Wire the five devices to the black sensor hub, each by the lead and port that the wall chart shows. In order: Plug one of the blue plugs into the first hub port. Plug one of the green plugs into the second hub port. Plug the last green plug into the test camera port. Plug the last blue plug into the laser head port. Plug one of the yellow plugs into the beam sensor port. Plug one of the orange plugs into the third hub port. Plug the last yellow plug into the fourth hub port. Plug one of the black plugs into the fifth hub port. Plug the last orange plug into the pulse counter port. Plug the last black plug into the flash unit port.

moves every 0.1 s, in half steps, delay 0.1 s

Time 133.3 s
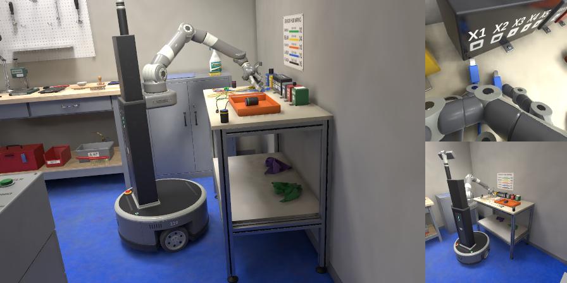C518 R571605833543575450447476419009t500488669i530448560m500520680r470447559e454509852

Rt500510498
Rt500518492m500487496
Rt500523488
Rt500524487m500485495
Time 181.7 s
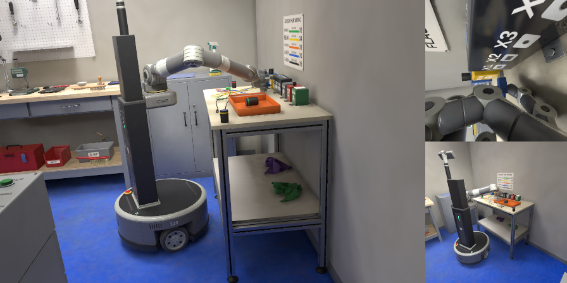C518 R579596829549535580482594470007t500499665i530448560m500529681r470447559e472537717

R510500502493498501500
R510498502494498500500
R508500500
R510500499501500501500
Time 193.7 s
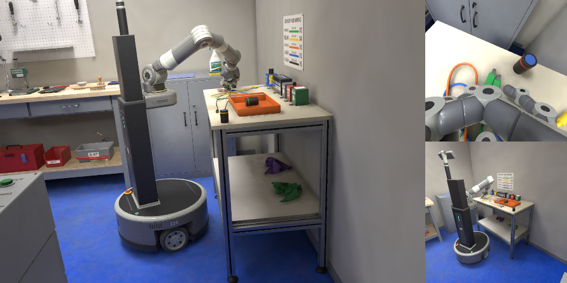C518 R522603873492577564592482533014t500485665i530448560m500523678r470447559e483515748

R513508502t500496497
R513504505t500497497
R512500508500500500500t500498497
R514500509t500500497
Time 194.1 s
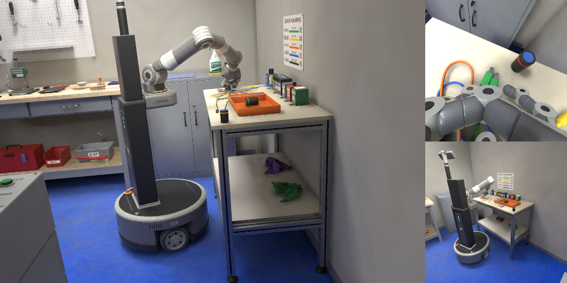C518 R524604874492577563593482533017t500483660i530448560m500523678r470447559e484516749

R515502508t500503499
R517502509t500507498
R514502509t500510497
R511502509t500510498
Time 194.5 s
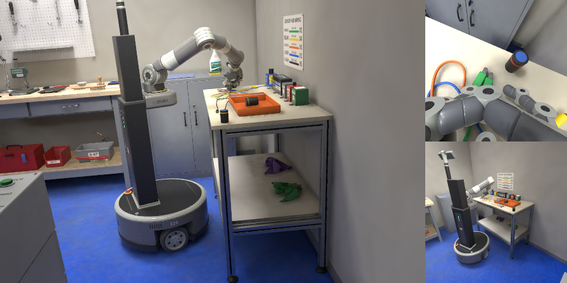C518 R527604876492577563593482534014t500485657i530448560m500523678r470447559e486518751

R508500506t500503502
R506500503t500496506
Rt500489509
R501502501t500483510
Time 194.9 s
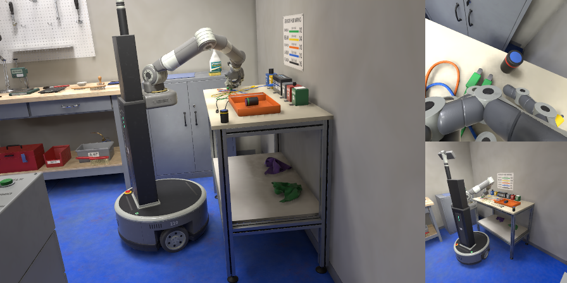C518 R529604877492577563593482534008t500491658i530448560m500523678r470447559e488519753

Rt500479510
Rt500478509
hold
R493504501498504504500t500486505
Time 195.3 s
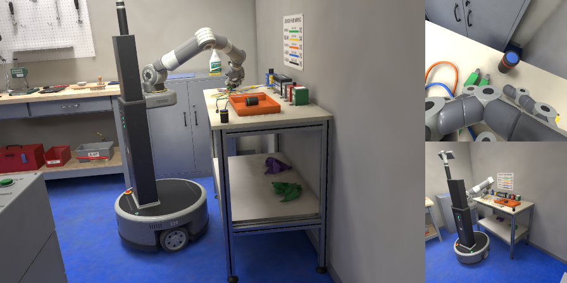C518 R530603877492577564593482533017t500482664i530448560m500523678r470447559e488518753

R490498501497510508500t500493502
R483488497495518510500t500502499e483474499
R478476491495524513500t500513495
R471472480494526514500t500512497
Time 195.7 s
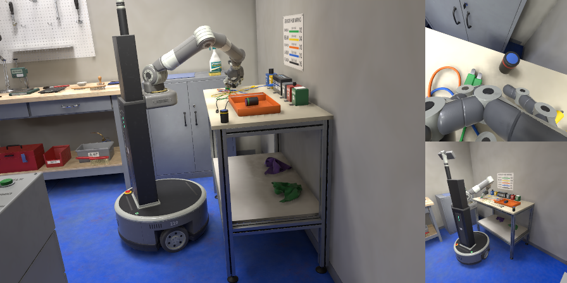C518 R529602877493578562596488526025t500474667i530448560m500523678r470447559e486515754

R467478473492526515500t500506500
R460486469495522515500t500501502
R460492466497516511500t500499503
R467496470497508506500
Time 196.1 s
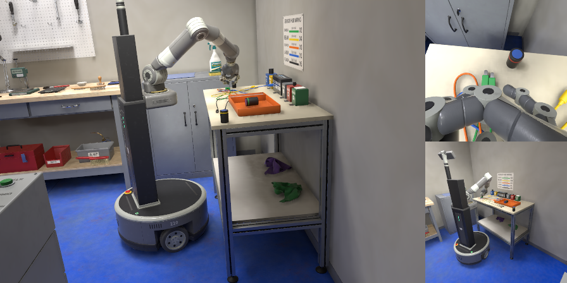C518 R521597871496580560600500507015t500484665i530448560m500523678r470447559e477504752

R474498478
R486500485
hold
hold
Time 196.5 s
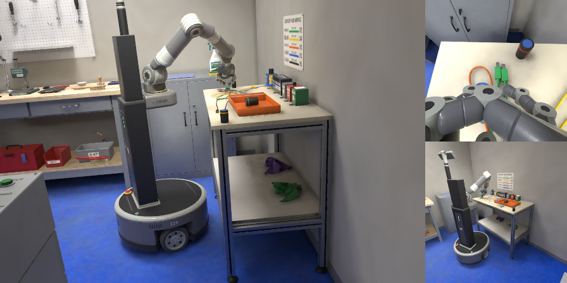C518 R516596866496581559600502503016t500483667i530448560m500523678r470447559e471500748

R499500501
hold
R497504503501502499500
R493512507502502496500
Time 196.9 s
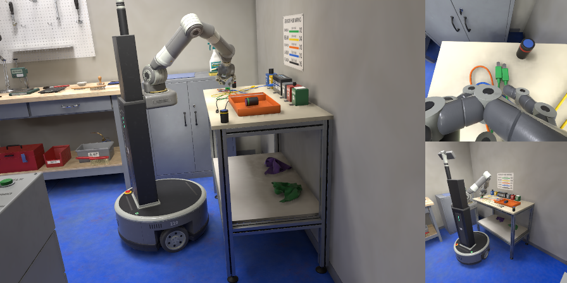C518 R515596866496581559600503504016t500483667i530448560m500523678r470447559e471500748

R488518508502504493500
R490520509502504493500
R491520508502504493500
R494520505502504493500
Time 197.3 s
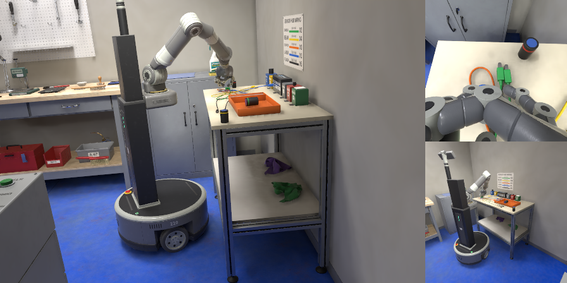C518 R513600867500580560600498501016t500483667i530448560m500523678r470447559e470499750

R494518503502504496500
R497514500500502497500
R500510500500500497500
R500508500
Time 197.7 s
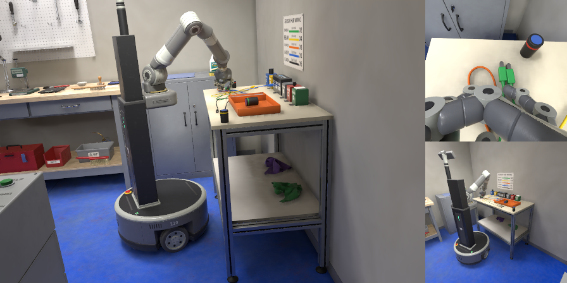C518 R513604868505579561600495499016t500483667i530448560m500523678r470447559e470497752

R503506500
R507504502
R511502503500502500500
R513502505500504497500m500501501
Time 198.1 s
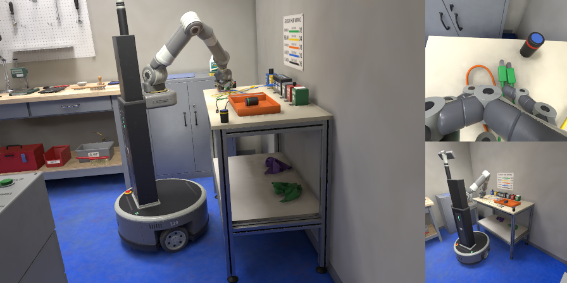C518 R513605868505579561600494499015t500483667i530448560m500522677r470447559e471498752

R510502507502504496500m500502502
R508500509502504496500m500503502
R507502510500506494500m500503502
R502502514500506492500m500502501
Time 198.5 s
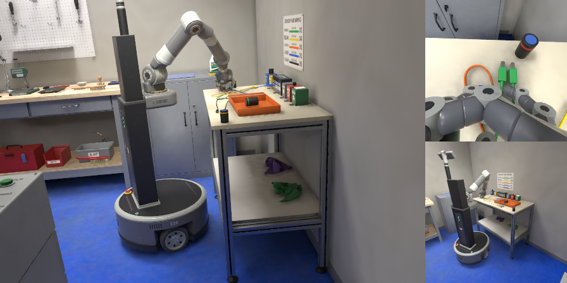C518 R516605870509579561600492496017t500483667i530448560m500523679r470447559e471497754

R497502517502504487500m500501500
R494504517502502485500m500499498
R492504515501502483500m500498498
R492504515501502486500t500499500
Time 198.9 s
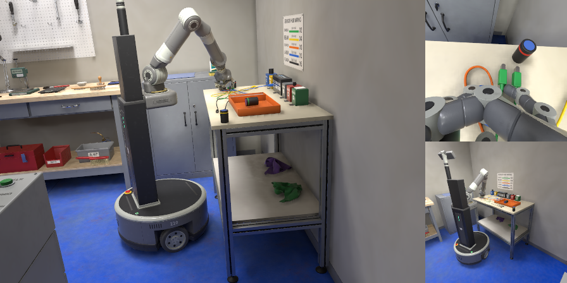C518 R516605873518577562598483493016t500484667i530448560m500524679r470447559e468491762

R495504513502502490500m500499500
hold
Rt500498501
hold
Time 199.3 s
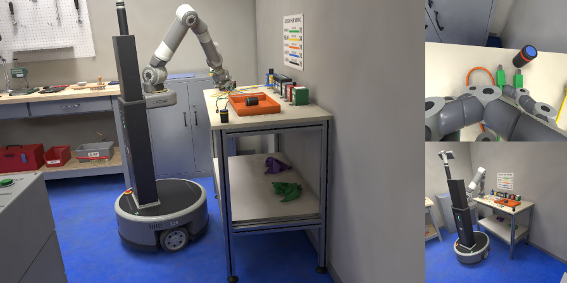C518 R515605875524575562597476491014t500486665i530448560m500523678r470447559e465487768

hold
R506502503498502510500
R510498505498504521500
R514496506496504525500
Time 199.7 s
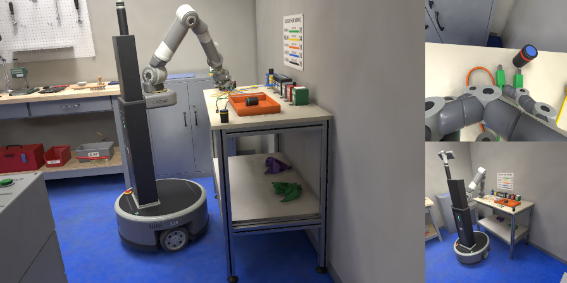C518 R515605875522576561597479491014t500485665i530448560m500522678r470447559e466488767

R514494509498506524500e533532483
R508498514498510515500
R504500516500514503500m500501501
R497502517500510489500
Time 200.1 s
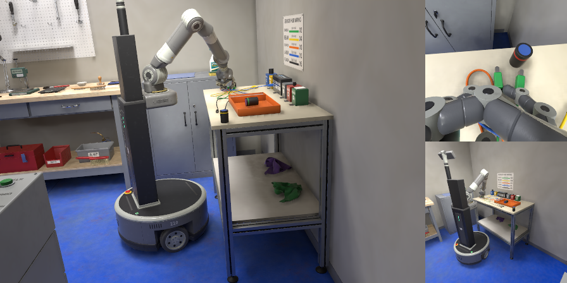C518 R518605877512580559599495486015t500484666i530448560m500522678r470447559e472493765

R494506511501504477500
R494508505500500473500
R494510503501500475500
R499508501501500483500m500499499
